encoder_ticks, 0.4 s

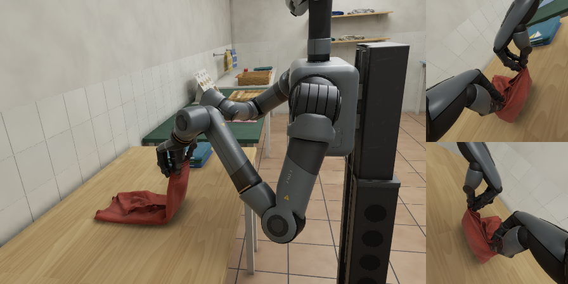R joints 40 44 -55 132 29 -78 51, 482 8 182, 7 5 -100, 85 52 8, 0, tips 17 40 124, 24 55 124, 6 54 126, -13 47 121. L joints 8 14 -17 137 20 -96 5, 480 123 185, 7 -4 -100, -86 50 -8, 0, tips 14 -40 124, 24 -49 124, 6 -53 126, -13 -47 121. Torso joints 667. Base. Camera 132 970 586, 23 -92 -33, -97 -22 -7
2506,2547,1428,3550,2375,1162,2629,0,17,40,124,24,55,124,6,54,126,-13,47,121,2141,2212,1854,3603,2277,956,2099,0,14,-40,124,24,-49,124,6,-53,126,-13,-47,121,667,0,0,2048

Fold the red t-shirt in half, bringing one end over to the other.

2533,2540,1452,3502,2408,1183,2599,0,22,76,104,22,35,115,6,40,118,-12,48,120,2198,2212,1881,3550,2300,963,2091,0,22,-76,105,22,-28,114,6,-40,119,-12,-47,121,667,0,0,2048
